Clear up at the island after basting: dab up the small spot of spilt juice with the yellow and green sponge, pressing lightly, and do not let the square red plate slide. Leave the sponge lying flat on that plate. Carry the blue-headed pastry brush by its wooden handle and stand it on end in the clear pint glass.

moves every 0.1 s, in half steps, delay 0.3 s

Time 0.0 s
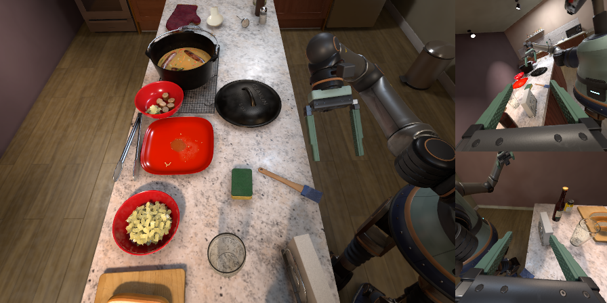C556 R557612322512553416401511493080e602622400 L604597220462507592587536533080e672646182

hold
R495504503
R488510505
R474522511501502502500
R458538517503502503500
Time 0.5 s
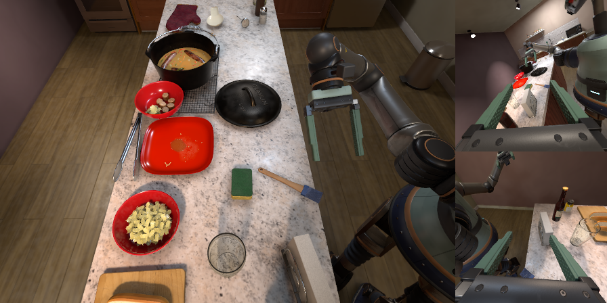C556 R556612322512553416401511493080e602622400 L604597220462507592587536533080e671646182

R446550522505504504500
R439558524505504504500
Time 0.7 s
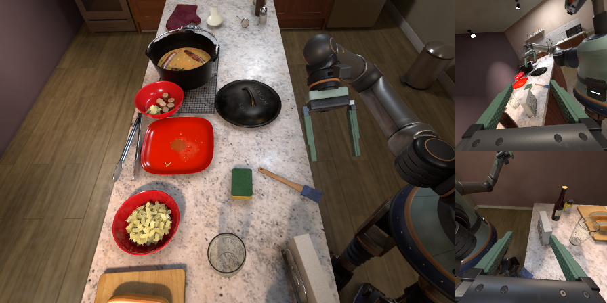C556 R555613323511553416401511493080e601623400 L604597220462507592587536533080e671646182

R436564525505504506500
R434566525505504506500
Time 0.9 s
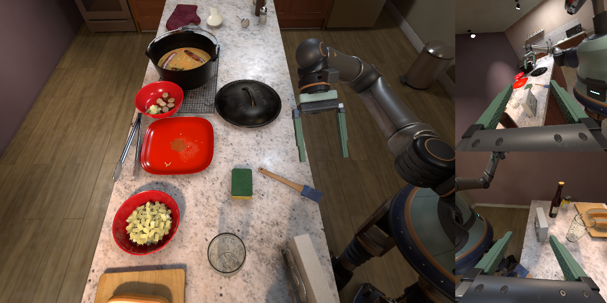C556 R549618325510554417401510494080e601623399 L604597220462507592587536533080e672646182

R436566525505504506500
R439568524505504506500
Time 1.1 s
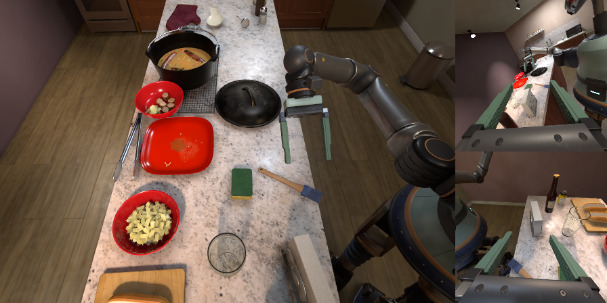C556 R543625328508556417400508496080e599624399 L604597220462507592587536533080e672646182

R441568524505504504500
R439572524503504503500
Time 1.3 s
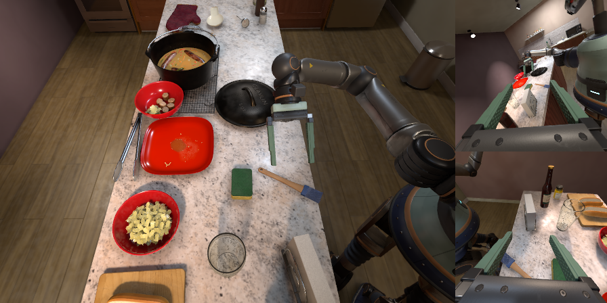C556 R535633331506557418400506498080e597624399 L604597220462507592587536533080e672646182

R441574522503504505500
R441574522505506506500
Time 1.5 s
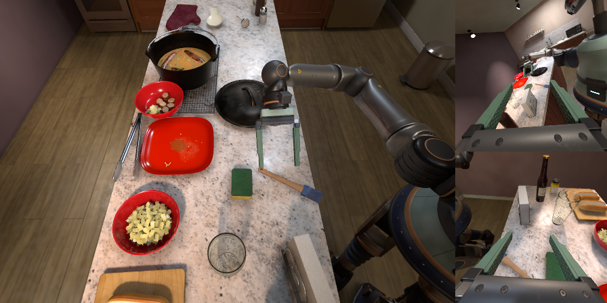C556 R529640334504559419400505499080e595625398 L604597220462507592587536533080e672646182

R446570522505504504500
R453562518503504503500
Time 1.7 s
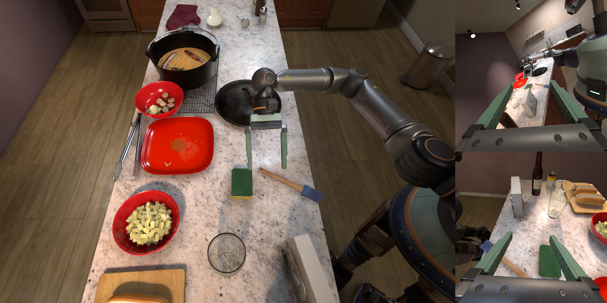C556 R522649336502560420400504500080e592625397 L604597220462507592587536533080e672646182

R465548513503504503500
R476532510
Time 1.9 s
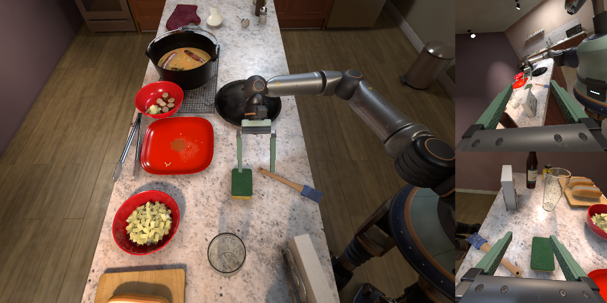C556 R516657339500561421400502502080e588626396 L604597220462507592587536533080e672646182

R486516504
R496506501
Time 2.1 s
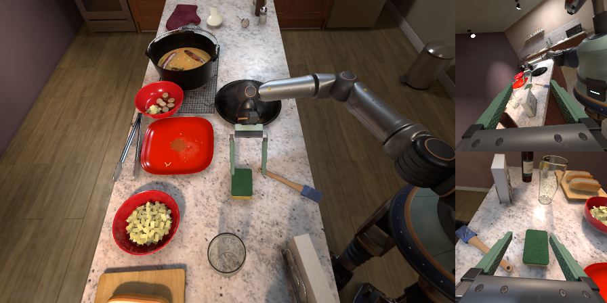C556 R511664341498562422400501503080e584626394 L604597220462507592587536533080e672646182

hold
hold
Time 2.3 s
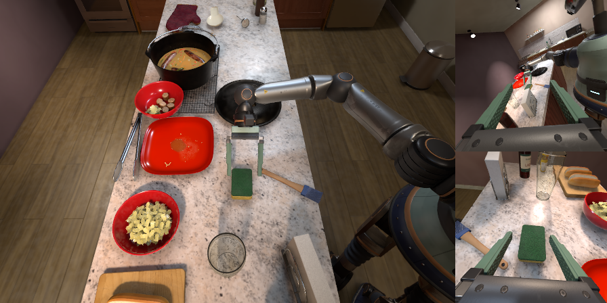C556 R509666342498562422400500503080e583626394 L604597220462507592587536533080e672646182

R500500500
R499506498e496506499
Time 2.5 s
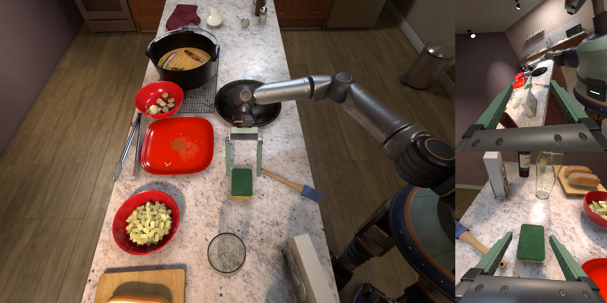C556 R509667342498563422400500503080e582626394 L604597220462507592587536533080e672646182

R497514495500498500500e495510496
R495524490
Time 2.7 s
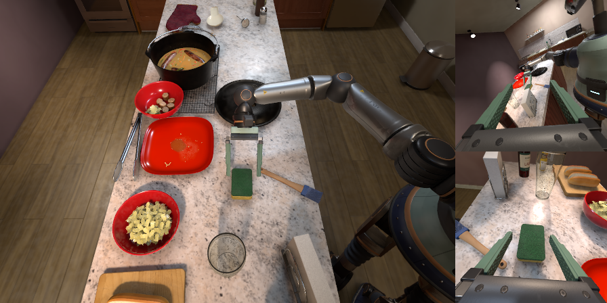C556 R509667342498563422400500503080e582626394 L604597220462507592587536533080e672646182

R495532488500498500500
R498534487
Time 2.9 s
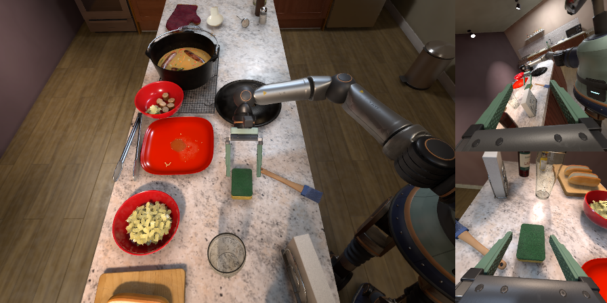C556 R509668342498563422400500503080e582627394 L604597220462507592587536533080e671646182

R498528487
R498522491
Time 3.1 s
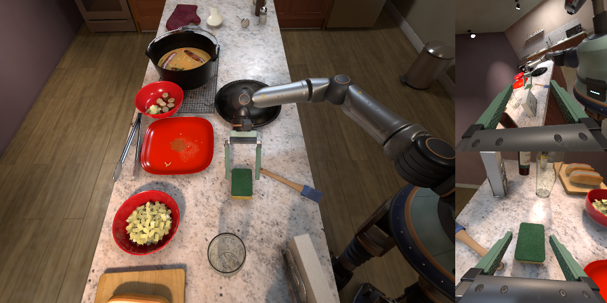C556 R508671340498563422400500502080e581628393 L604597220462507592587536533080e671646182

R500514494
R501506498
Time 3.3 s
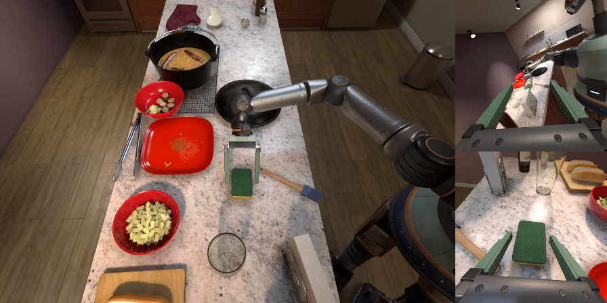C556 R508674339499563422400500502080e580628393 L604597220462507592587536533080e672646182

hold
hold
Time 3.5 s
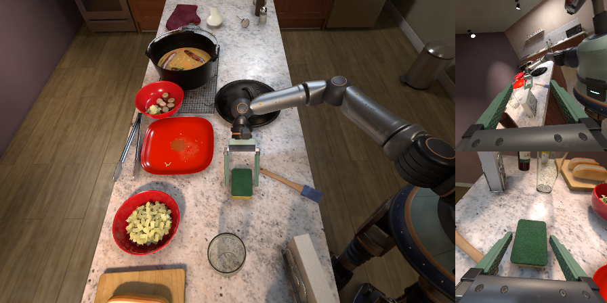C556 R508677338499563422400500502080e579628392 L604597220462507592587536533080e672646182

R500500500500500500474
hold
hold
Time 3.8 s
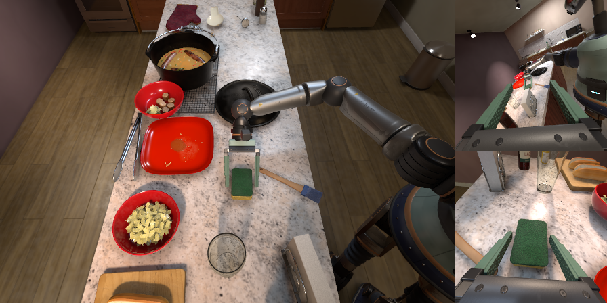C556 R508677338499563422400500502080e579628392 L604597220462507592587536533080e672646182

hold
hold
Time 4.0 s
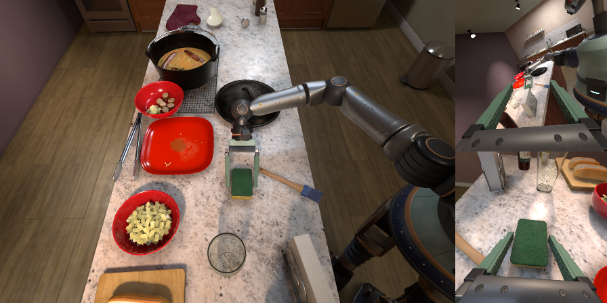C556 R508677338499563422400500502071e579628392 L604597220462507592587536533080e672646182

hold
R500496500
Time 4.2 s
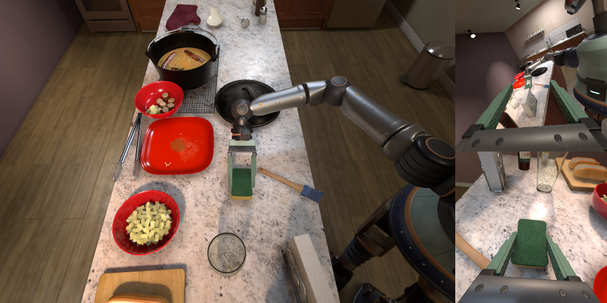C556 R508677338499563422400500502056e579628392 L604597220462507592587536533080e672646182

R500488500
R499474502
R497460503500502500500
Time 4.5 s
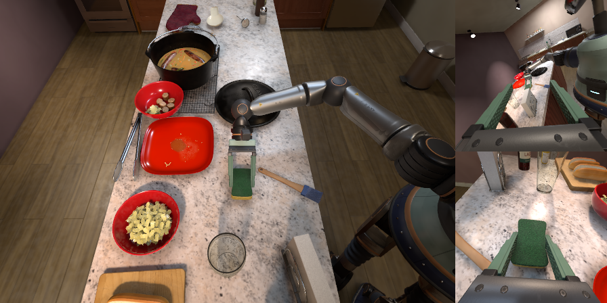C556 R508677338499563422400500502056e579628392 L604597220462507592587536533080e672646182

R490456505500508500500
R480460511500516500500
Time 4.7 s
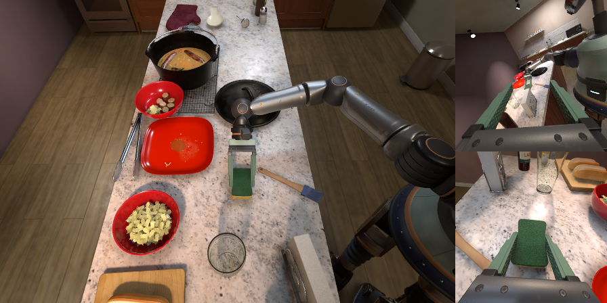C556 R508676338499563422400500502055e580628392 L604597220462507592587536533080e672646182

R470472516500524500500
R463484520500530500500
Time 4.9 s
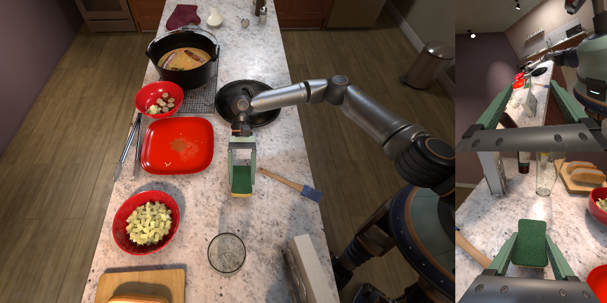C556 R508671338498563422400500502055e580627393 L604597220462507592587536533080e672646182

R458492523500534500500
R457496525500534500500e509504505
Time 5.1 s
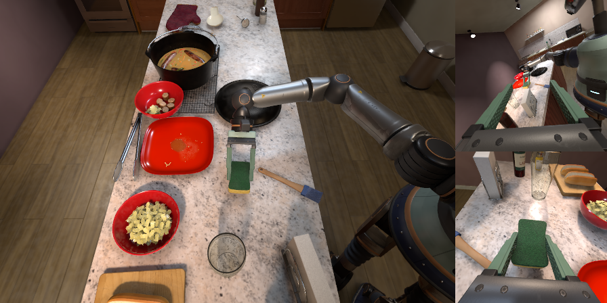C556 R505666340492563423401500511055e582626393 L604597220462507592587536533080e672646182

R457496525500534500500
R457496525498534499500
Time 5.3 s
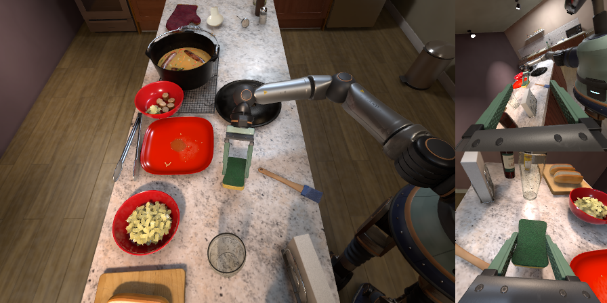C556 R502665342485563424402500519055e582626394 L604597220462507592587536533080e672646182

R457496527500534500500
R457498527500534500500
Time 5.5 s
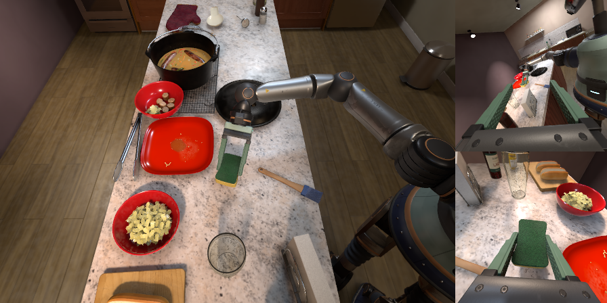C556 R497664344475563426405500532055e583626394 L604597220462507592587536533080e672646182

R457498527500534500500
R459498528500536500500
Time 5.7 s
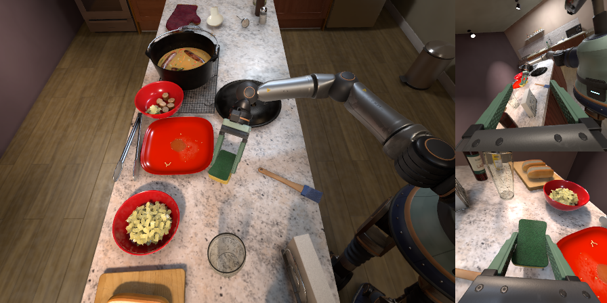C556 R492664347466563430410500544055e584626395 L604597220462507592587536533080e671646182

R459498528500536500500
R458498529500534500500
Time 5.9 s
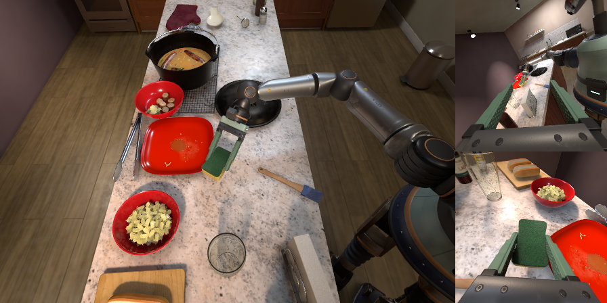C556 R487664350457563435417500555055e585625395 L604597220462507592587536533080e671646182

R459498528500534500500
R458500529500536500500e493482496
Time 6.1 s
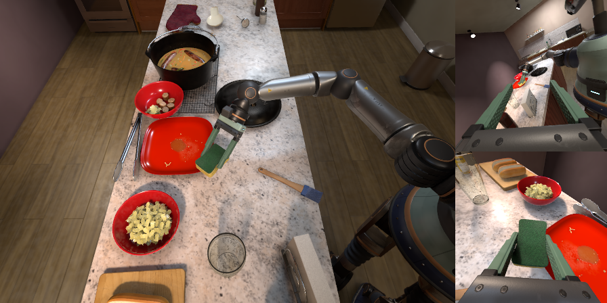C556 R483663353449563441425500566055e585623395 L604597220462507592587536533080e671646182

R460502530501534498500e485486494
R460500530501534498500
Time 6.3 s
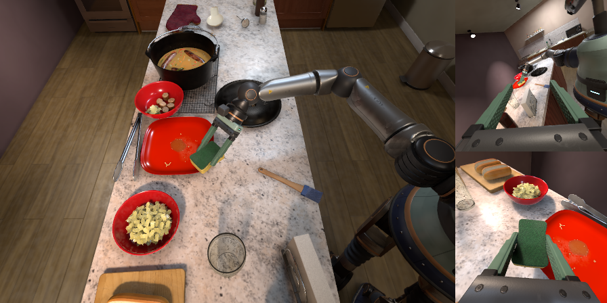C556 R477663357440563450436500577055e584620395 L604597220462507592587536533080e671646182

R460500530500536500500
R462502531500536500500
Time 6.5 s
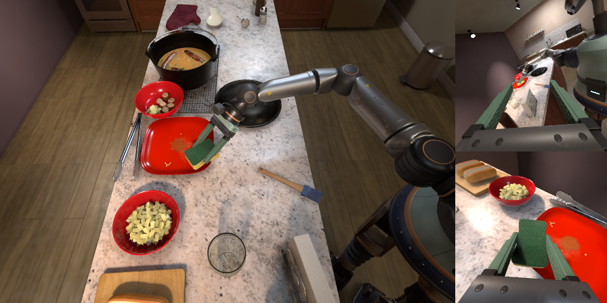C556 R474663360435563457445500583055e584619394 L604597220462507592587536533080e671646182

R460502530500536500500
R462502531500536500500
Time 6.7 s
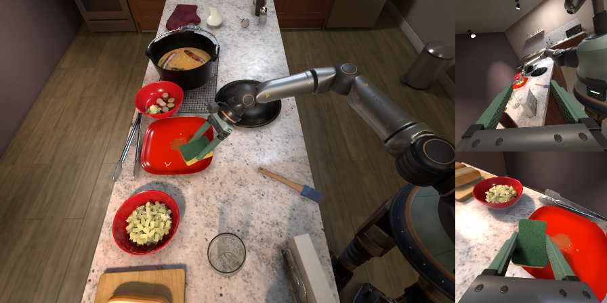C556 R469663363431563466456500590055e582617393 L604597220462507592587536533080e672646182

R462502531500534500500
R462502531500534500500
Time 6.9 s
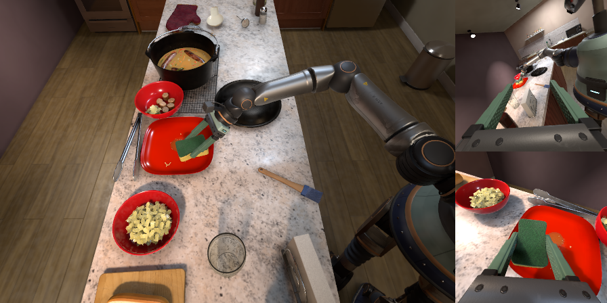C556 R465663366426563475468500595055e579614392 L604597220462507592587536533080e672646182

R464506529500534500500
R467510528499532502500
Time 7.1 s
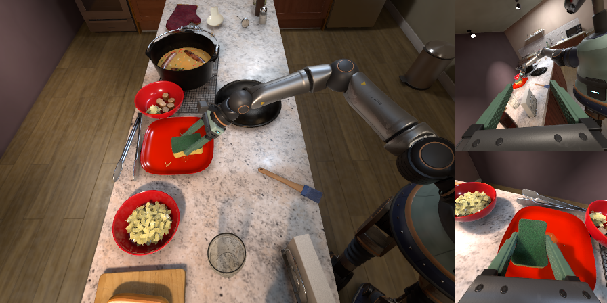C556 R460664370423563488484500599055e574611389 L604597220462507592587536533080e672646182

R474514524499526502500
R483520516500518500500
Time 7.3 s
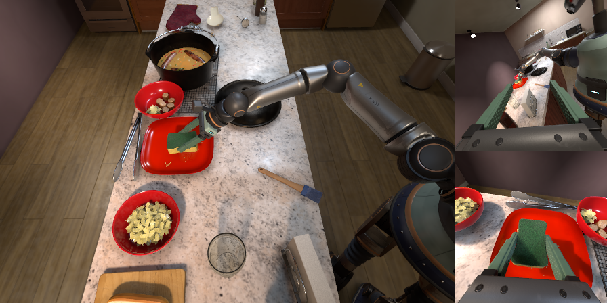C556 R457664373423563495493500600055e573611387 L604597220462507592587536533080e672646182

R489522509500512500500
R494520505
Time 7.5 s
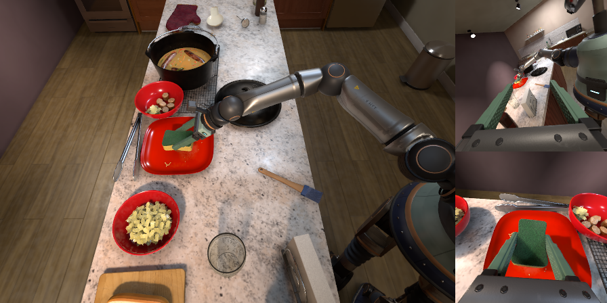C556 R452666376422563506507500600055e568613384 L604597220462507592587536533080e672646182

R499514502
hold
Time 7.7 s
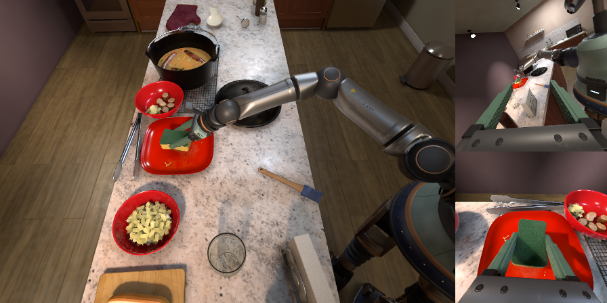C556 R451667378423563509512500599055e567613383 L604597220462507592587536533080e672646182

hold
hold
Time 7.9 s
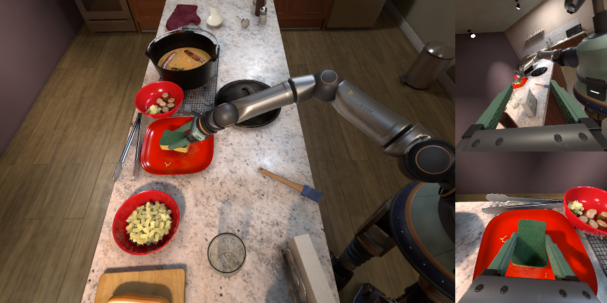C556 R450670378423563511515500599055e566614383 L604597220462507592587536533080e672646182

R500508500
R498518499
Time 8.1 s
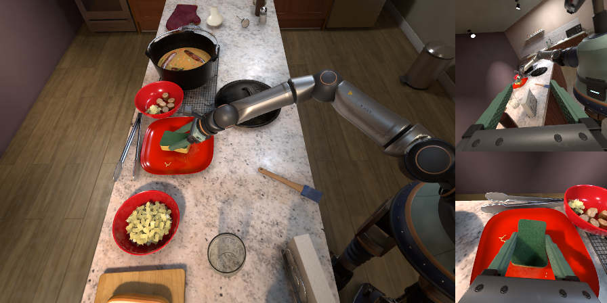C556 R451670378423563511515500599055e565614383 L604597220462507592587536533080e672646182

R498524499
R498526499
R498520499
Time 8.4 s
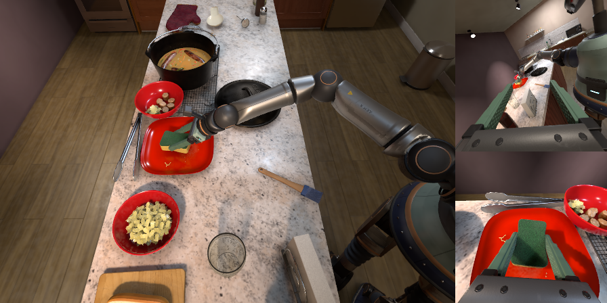C556 R451671378423563511514500599055e565614383 L604597220462507592587536533080e672646182

R500512500
hold
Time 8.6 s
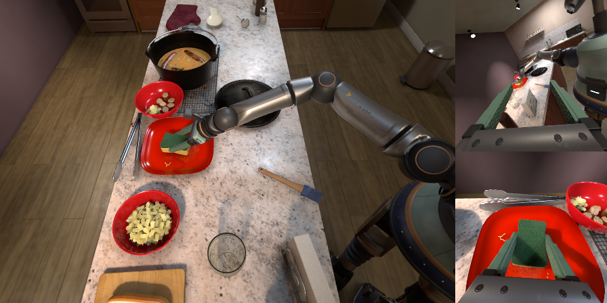C556 R450674378423563511514500599055e564615382 L604597220462507592587536533080e672646182

hold
hold
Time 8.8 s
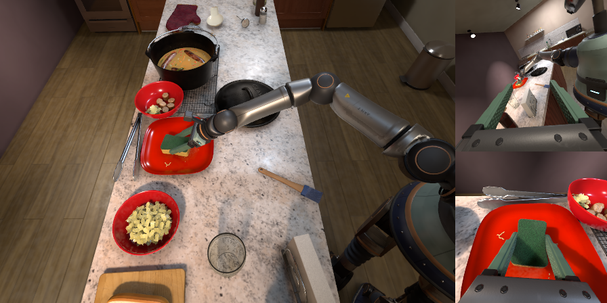C556 R450676378423562511514500599056e564616381 L604597220462507592587536533080e672646182

hold
hold
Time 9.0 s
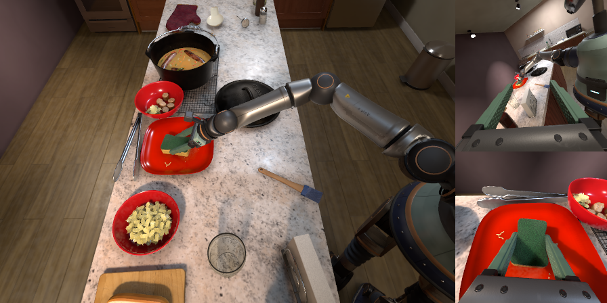C556 R450676378422562511514500599056e564616381 L605597220462507592587536533080e672646182

hold
R500496500
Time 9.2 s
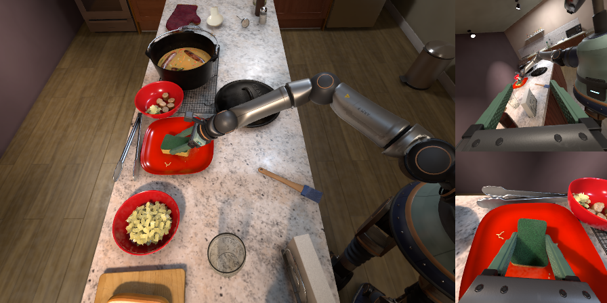C556 R450676378423562511514500599056e564616381 L604597220462507592587536533080e672646182

R500488500
R502482509
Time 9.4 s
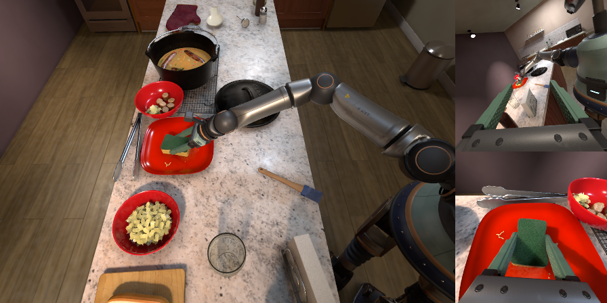C556 R450676378423562511514500599056e564616381 L604597220462507592587536533080e672646182

R503482518
R504494522
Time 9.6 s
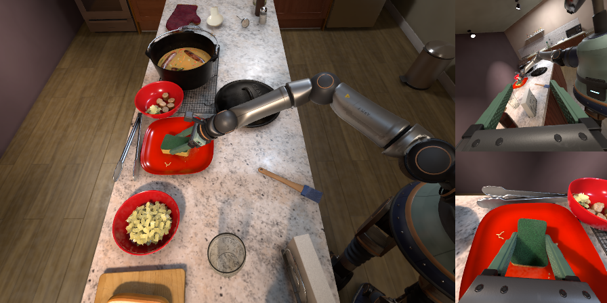C556 R450675378423562511514500599055e564615382 L604597220462507592587536533080e672646182

R502508521
R500516515
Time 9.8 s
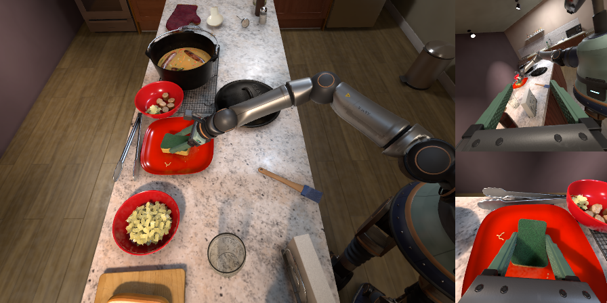C556 R450674379423563511514500599055e565615382 L604597220462507592587536533080e672646182

R501516504
R501512498
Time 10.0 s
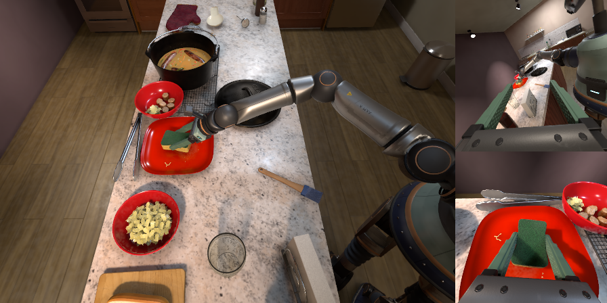C556 R451673381423562511514500599055e565614383 L604597220462507592587536533080e672646182

R500506500
hold
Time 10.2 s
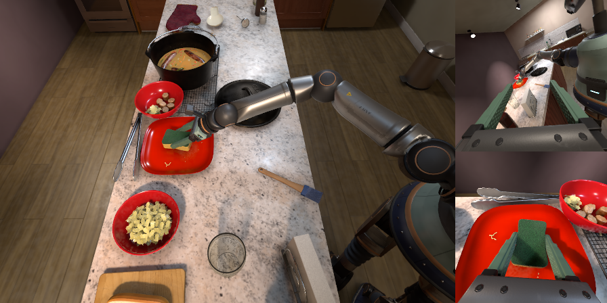C556 R451675383423562511514500599055e565615382 L604597220462507592587536533080e672646182

hold
hold
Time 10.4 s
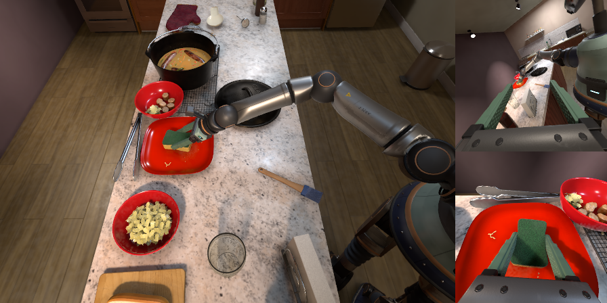C556 R451676383423562511514500599056e565615382 L604597220462507592587536533080e672646182

R500500500
R500486500
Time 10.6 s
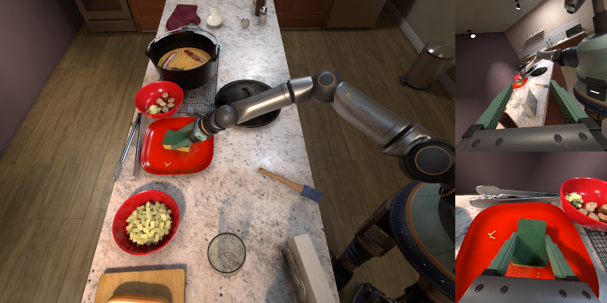C556 R451676383423562511514500599056e565615382 L604597220462507592587536533080e672646182

R501468502
R507450510
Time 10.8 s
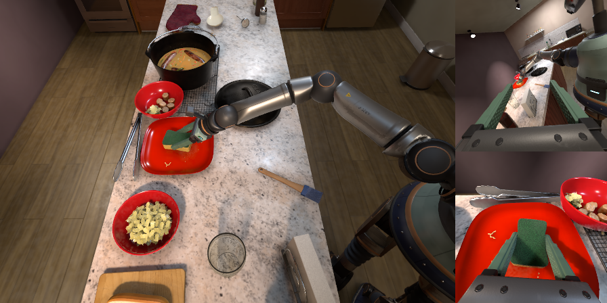C556 R451676383423562511514500599056e565615382 L604597220462507592587536533080e672646182

R513442518e522490517
R513450520e521492514
